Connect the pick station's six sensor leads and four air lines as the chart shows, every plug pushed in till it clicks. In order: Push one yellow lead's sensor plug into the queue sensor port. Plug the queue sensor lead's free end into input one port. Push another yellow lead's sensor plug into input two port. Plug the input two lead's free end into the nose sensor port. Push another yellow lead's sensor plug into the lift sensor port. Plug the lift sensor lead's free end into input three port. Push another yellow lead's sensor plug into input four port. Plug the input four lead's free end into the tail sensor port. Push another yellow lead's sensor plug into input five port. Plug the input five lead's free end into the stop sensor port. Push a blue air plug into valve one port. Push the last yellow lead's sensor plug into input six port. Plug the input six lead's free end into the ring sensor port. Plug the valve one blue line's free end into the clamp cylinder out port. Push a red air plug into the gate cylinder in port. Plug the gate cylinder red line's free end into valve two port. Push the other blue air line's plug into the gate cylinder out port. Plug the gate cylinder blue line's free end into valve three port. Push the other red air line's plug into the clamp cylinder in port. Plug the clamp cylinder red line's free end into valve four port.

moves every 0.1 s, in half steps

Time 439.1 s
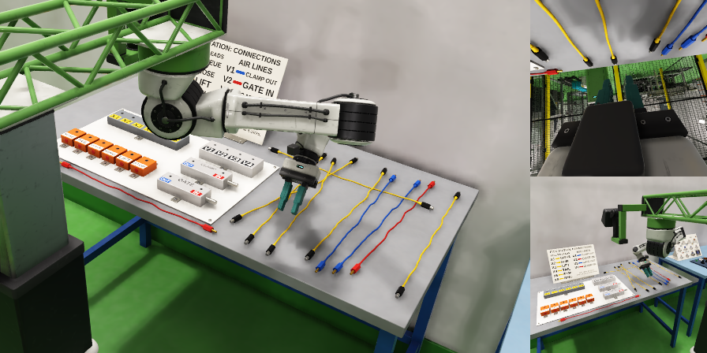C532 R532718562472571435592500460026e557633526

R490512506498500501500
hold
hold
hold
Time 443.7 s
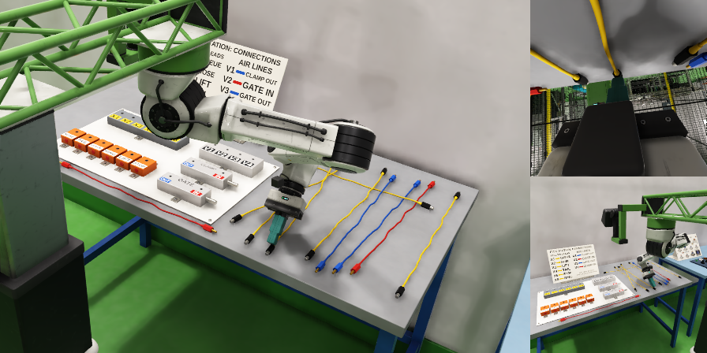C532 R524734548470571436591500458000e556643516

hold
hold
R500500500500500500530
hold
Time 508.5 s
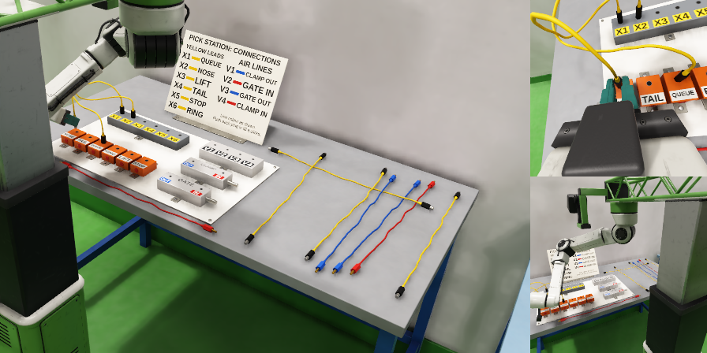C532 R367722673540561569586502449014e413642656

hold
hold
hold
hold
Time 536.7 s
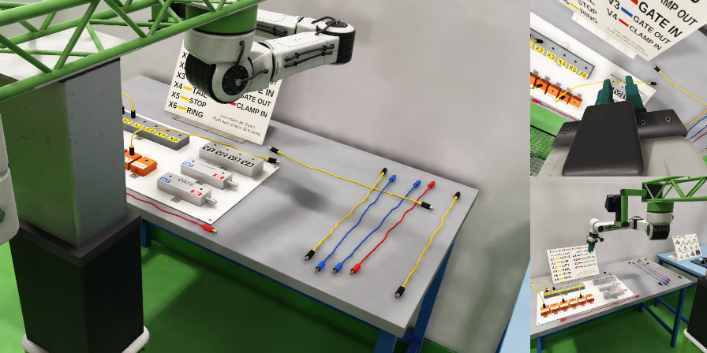C532 R488671680495596528598500519025e553617603

R500514500e500514500
R500526500e500528500
R500538500e500540500
R500548500e500546500
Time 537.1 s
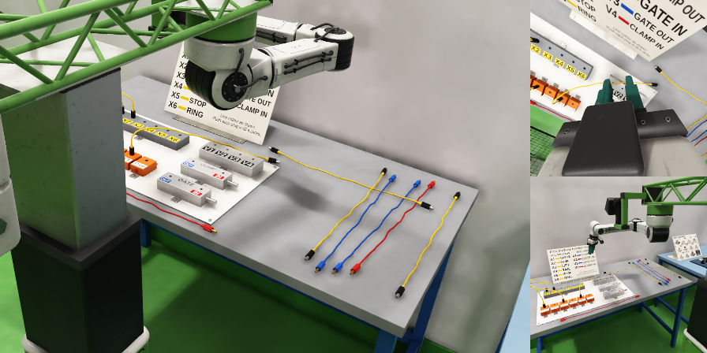C532 R488677680495596528598500519025e553622603

R499554498e500550500
R499552498e500550500
R500544500e500548500
R500544500e500546500
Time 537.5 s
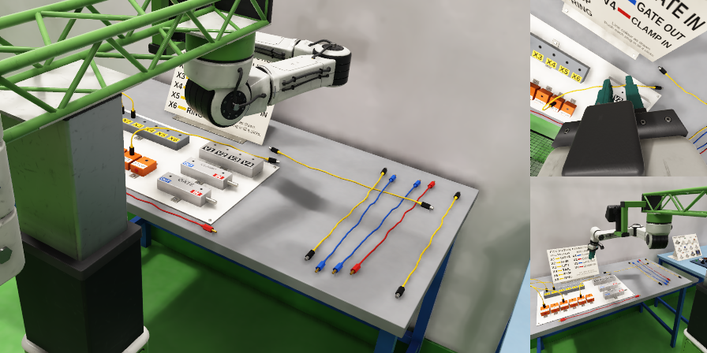C532 R488687679495596528598500519025e553633603

R500544500e500546500
R500546500e500546500
R500546500e500546500
R499546498e500546500
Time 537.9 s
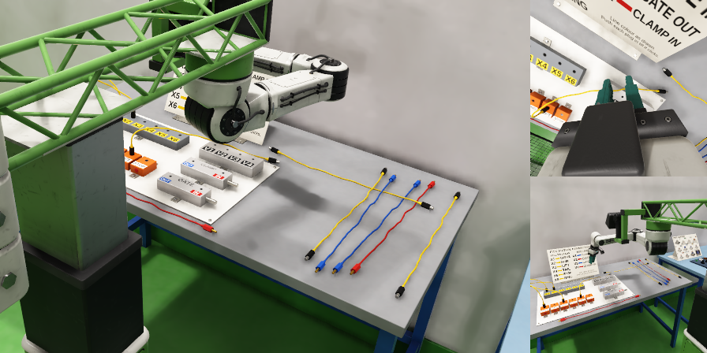C532 R488698680495596528598500519025e553643603

R499542498e500544500
R502538499e500542500
R500536500e500538500
R500536500e500536500
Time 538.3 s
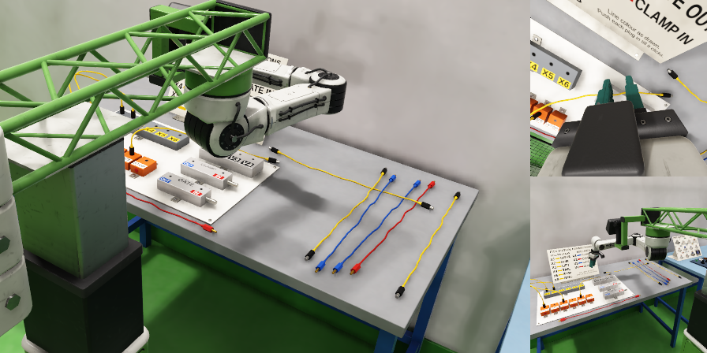C532 R488707680495596528598500519025e553652603

R500530500e502530499
R500518500e500524500
Re500512500
hold
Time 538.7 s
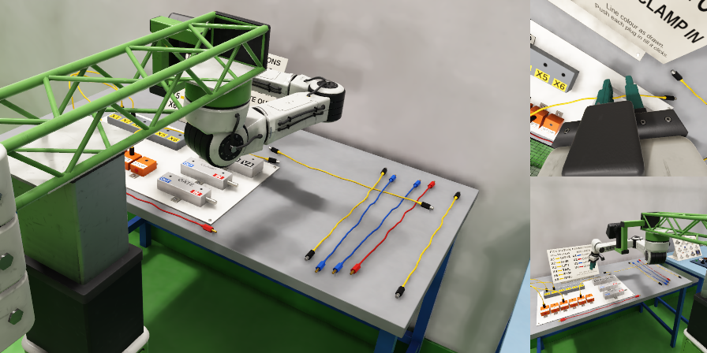C532 R488711680495596528598500519025e553657603

hold
hold
R502500496496496500500
R506502494490490499500
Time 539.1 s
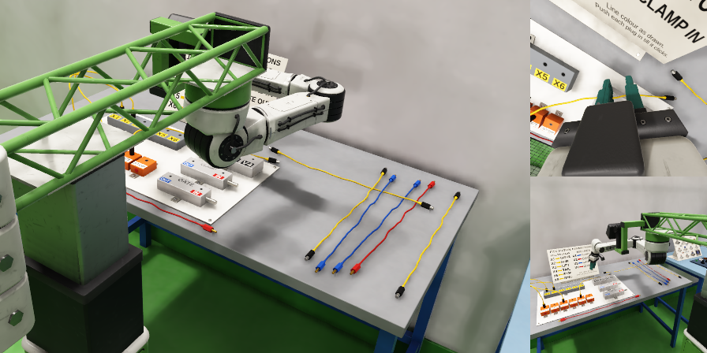C532 R488711679494596527598500520025e553656604

R513502490483478494500
R520502486474468492500
R526504480467458487500
R530508476461450481500
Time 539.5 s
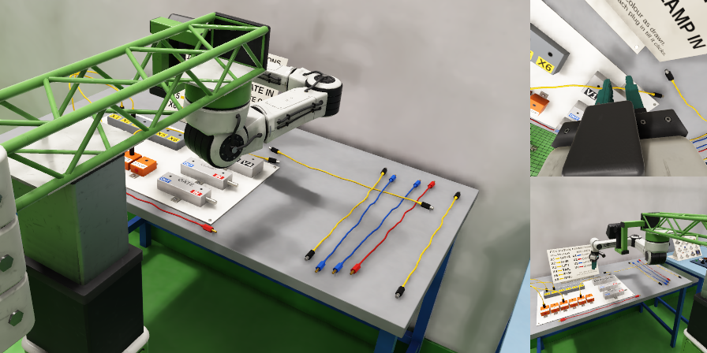C532 R492712677496600509591500541025e551653606

R533512474460444475500
R535514473462442471500e453476539
R534516471465442467500e456478532
R533516474469442463500e452470533
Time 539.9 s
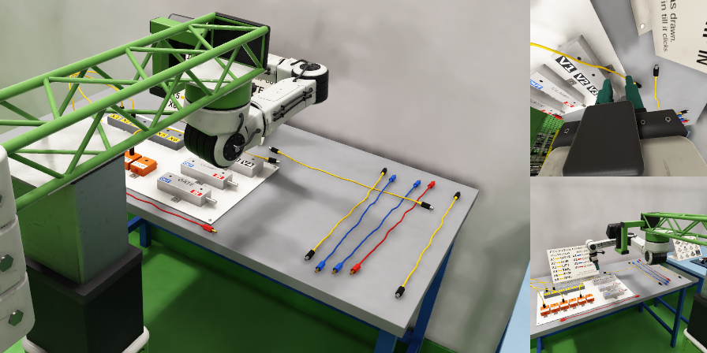C532 R499715671519597484567500575025e542648613

R534518475471444459500e444444531
R535518477475448454500e439446531
R535518480481458456500e450472525
R529518486485466462500e457484521
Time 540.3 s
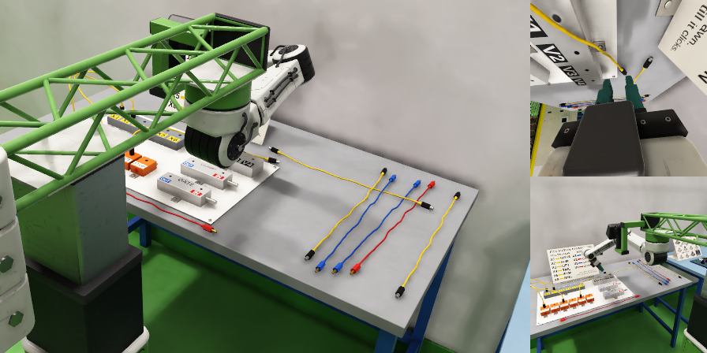C532 R507719666554582481534500594025e531640619

R523514491490476471500e461480516
R516510495495486480500e472488512
R510506497498494489500e487496505
R505502497
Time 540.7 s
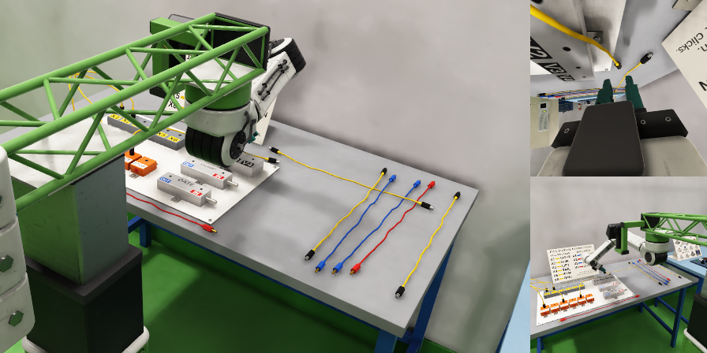C532 R511721665569571484522500597025e525637622

R502500499
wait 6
R500500500
hold
hold
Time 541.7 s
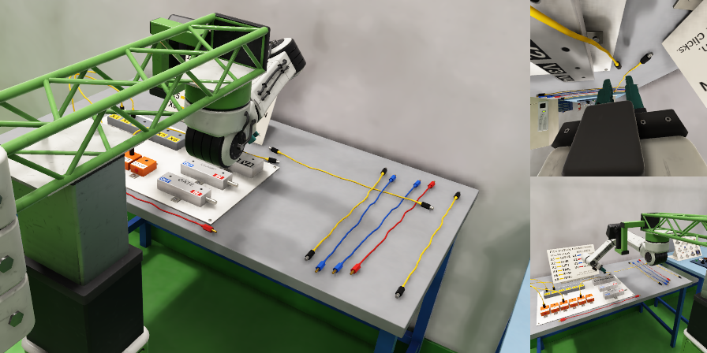C532 R511722665569571484522500597025e525637622

R508504498501498502500
R519512496500496504500
R536522490502494508500
R549532488503492512500
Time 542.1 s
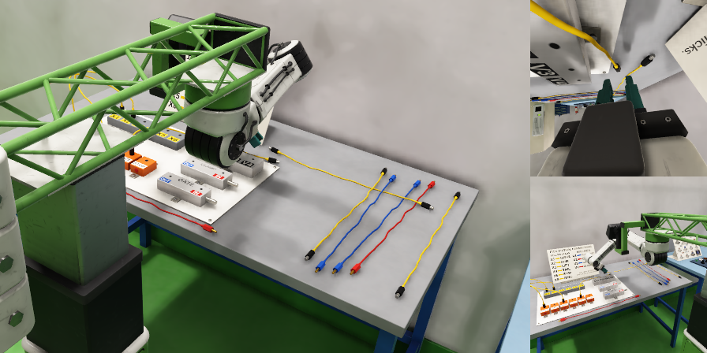C532 R516725663566574487519500598025e529638620

R556538486503492512500
R552542486503492512500
R540538488501494509500e537508476
R525532492501498506500
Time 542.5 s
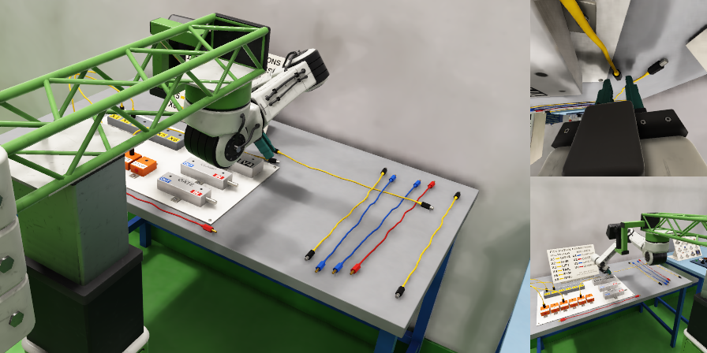C532 R526733661561579491514500599025e540640614

R511520498
R504512500
R502504508
R503502512
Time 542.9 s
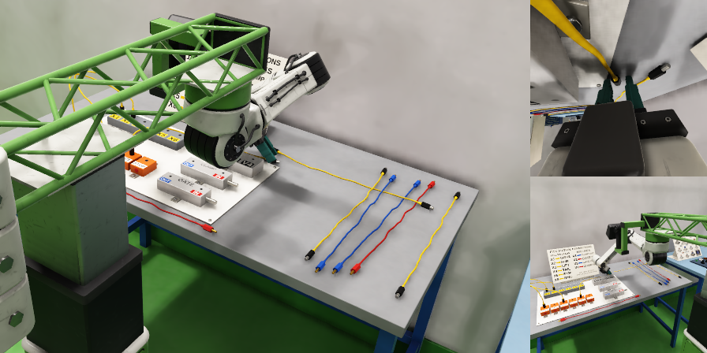C532 R527736662560580491515500599025e541642613

R502502515
R501502513
R500504507
R501504502
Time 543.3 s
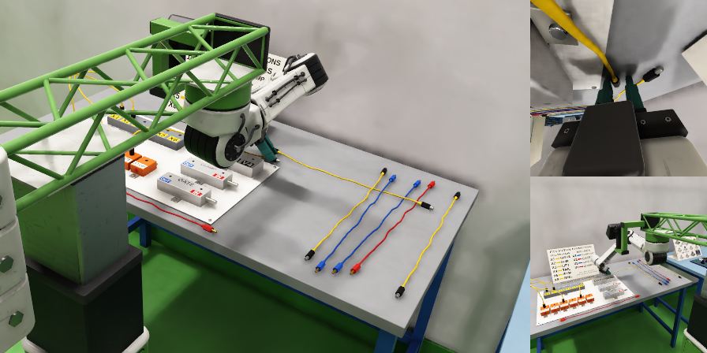C532 R527736664560580491515500599025e540644614

hold
R500500500
hold
hold
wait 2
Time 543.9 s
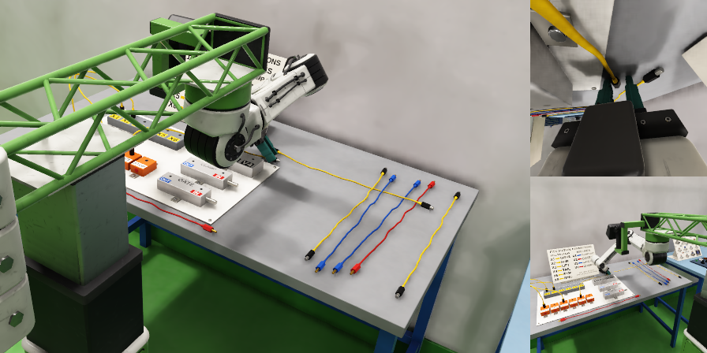C532 R527737664560580491515500599025e540644614

R497498499500498500474
hold
R498500501500500500500
hold
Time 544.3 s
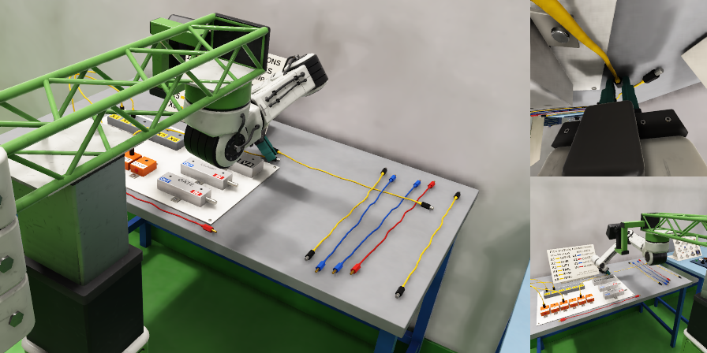C532 R527737664560580492514500599015e540644614

hold
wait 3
R497492499
R496482500
R488468500500500504500
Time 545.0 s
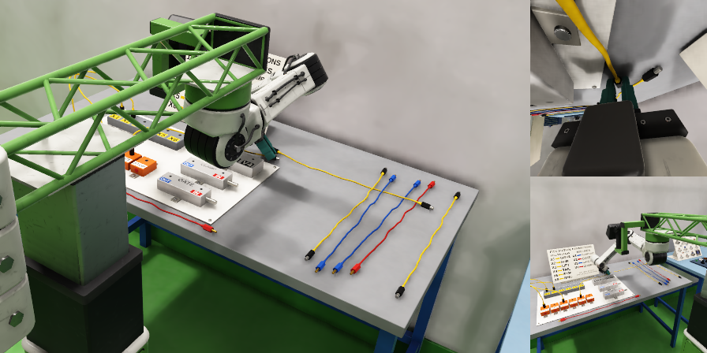C532 R526735664560580492514500599014e540643614

R477460500501502509500
R453454502503502517500e499464494
R430452504503502526500
R406458506506504538500
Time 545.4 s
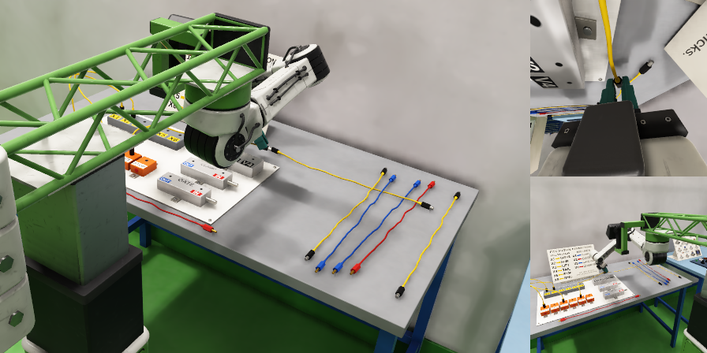C532 R517726665550586493515500599014e540636613

R388466510508506549500
R378466518510506552500e510506494
R377462528511504554500e506512499
R380458536511504554500e504516500
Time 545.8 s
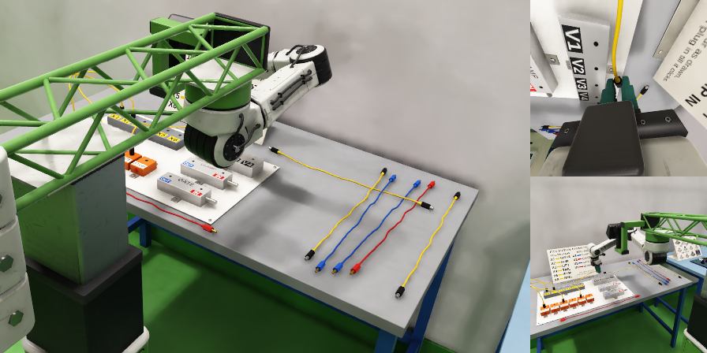C532 R492718668516599498519499598014e542637611

R382454544511506554500e499522505
R386448550510506552500e493528511
R386446555511506551500e488538516
R386450555514506552500e487546517
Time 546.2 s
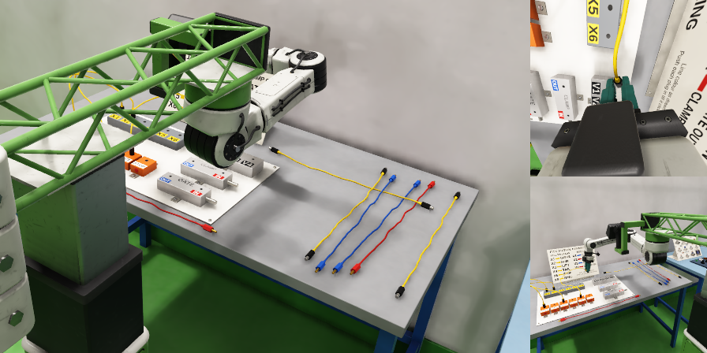C532 R468708678479598505523500597014e540642614

R385458553515506554500e487552514
R384472552516508555500e484564516
R386488550515508554500
R390510546514508547500e471578517
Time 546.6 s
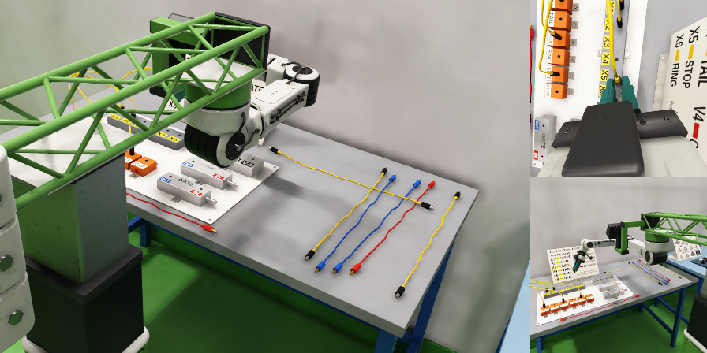C532 R444701689444581517528500596014e536655617

R397532542513508539500e462576518
R409550535511506526500e452564521
R423560527506504515500
R444562519
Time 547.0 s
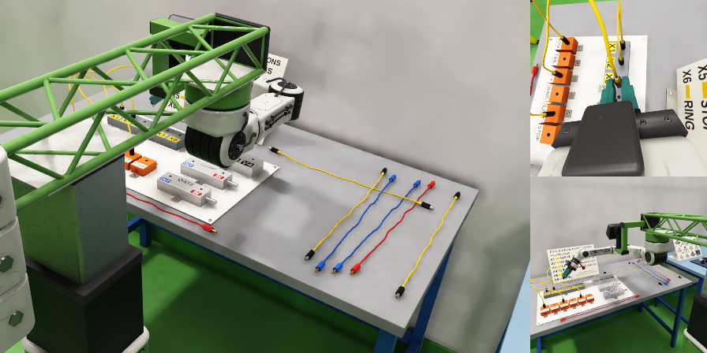C532 R426708696430568524532499595014e527668622

R460560514
R477548509
R490536503
R497520499501500502500
